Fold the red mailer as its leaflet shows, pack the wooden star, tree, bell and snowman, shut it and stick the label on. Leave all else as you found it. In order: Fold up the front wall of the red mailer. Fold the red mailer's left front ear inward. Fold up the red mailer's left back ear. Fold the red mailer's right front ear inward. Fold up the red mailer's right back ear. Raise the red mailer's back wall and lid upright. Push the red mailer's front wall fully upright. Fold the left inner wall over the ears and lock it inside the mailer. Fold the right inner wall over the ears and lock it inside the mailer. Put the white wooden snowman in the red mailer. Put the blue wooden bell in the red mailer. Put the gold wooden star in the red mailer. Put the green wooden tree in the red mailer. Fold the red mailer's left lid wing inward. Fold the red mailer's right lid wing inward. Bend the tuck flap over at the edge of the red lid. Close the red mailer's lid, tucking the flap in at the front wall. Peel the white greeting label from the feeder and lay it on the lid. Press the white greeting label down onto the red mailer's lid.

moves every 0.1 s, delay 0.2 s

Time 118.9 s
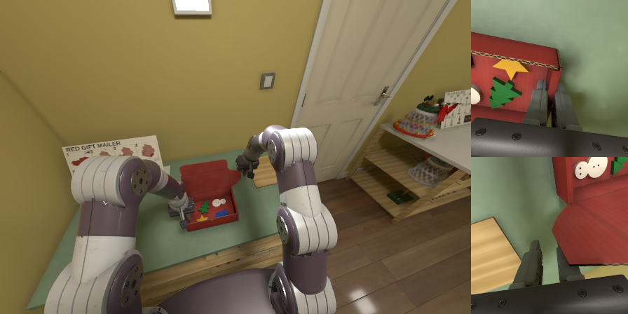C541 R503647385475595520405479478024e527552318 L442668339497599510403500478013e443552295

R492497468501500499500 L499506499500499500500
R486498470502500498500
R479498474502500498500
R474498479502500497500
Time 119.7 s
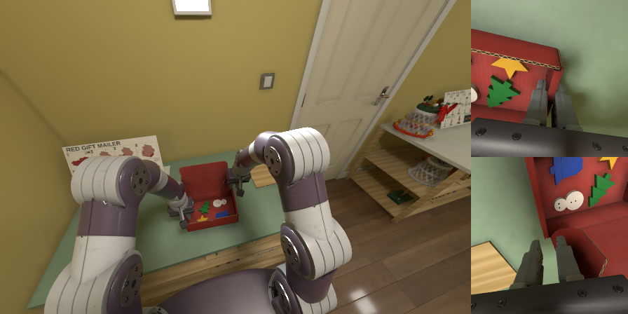C541 R492645366480595525404486478023e522544303 L442668339497599511403500478013e443552295

R475500521502500499500 L500506499
R482500523
R491500516
R498500504501499500500
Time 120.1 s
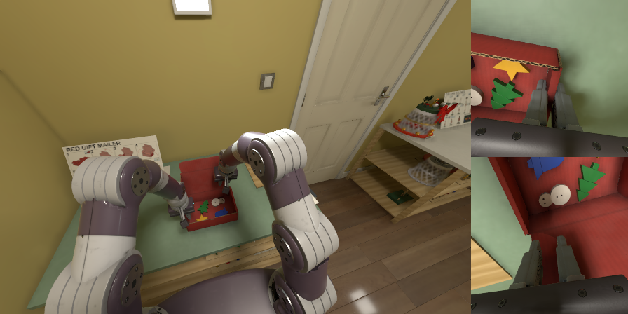C541 R481646372484595528403490478024e515547307 L442668339497599511403500477013e443552295

R505500489502495498500
R510501477503490495500
R514501468504487493500
R515500464504485491500
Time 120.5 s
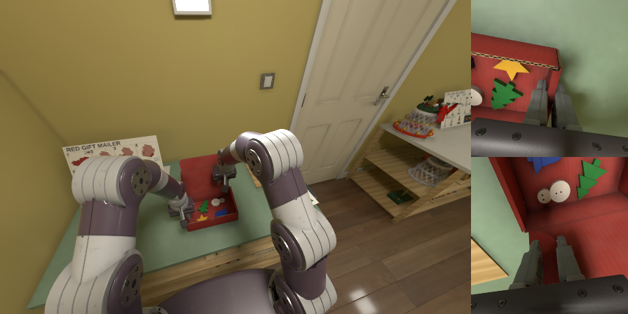C541 R481646371484595528404492473024e514548308 L442668339497599510403500477013e443552295

R507494468504484491500
R495487476504484491500
R486482484503486491500
R482480490502488493500
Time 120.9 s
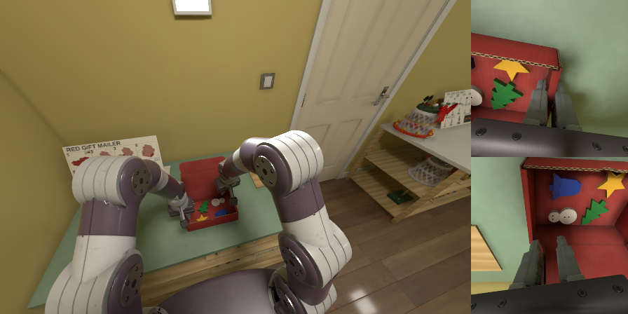C541 R485644358489594532412506452024e517543298 L442668339497599510403500477013e443552296

R487486495501493496500
hold
hold
R500500500500500500500
